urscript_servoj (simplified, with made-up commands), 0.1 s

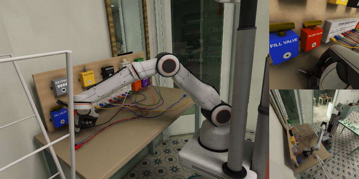R joints -45 36 77 -69 73 113, 685 406 2, 35 22 -91, 54 -84 0, 1, tips 24 50 154, 26 82 156, 9 62 91, -14 58 81, -31 58 73. Torso joints 326. Base. Camera -161 821 485, 65 -70 -30, -75 -65 -10
servoj([-0.7893, 0.6311, 1.3486, -1.2007, 1.2805, 1.9676])
rq_move(253)
set_thumb([0.024, 0.050, 0.154])
set_index([0.026, 0.082, 0.156])
set_middle([0.009, 0.062, 0.091])
set_ring([-0.014, 0.058, 0.081])
set_little([-0.031, 0.058, 0.073])
set_torso([0.326])
set_base([0.000, 0.000, 0.0000])

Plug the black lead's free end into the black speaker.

servoj([-0.7870, 0.5750, 1.3627, -1.1989, 1.3203, 1.9242])
rq_move(255)
set_thumb([0.025, 0.055, 0.153])
set_index([0.027, 0.076, 0.154])
set_middle([0.009, 0.063, 0.090])
set_ring([-0.015, 0.060, 0.080])
set_little([-0.030, 0.059, 0.072])
set_base([0.000, 0.000, 0.0003])
